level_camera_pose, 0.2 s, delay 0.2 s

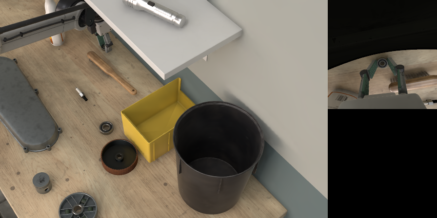R -216 1299 1264, 5 100 4, 60 0 -80, 32. Camera 2210, 0 80 60, 100 -1 0
R446825566505600504560500420032

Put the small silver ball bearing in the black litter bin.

R446816566505600504560500420000
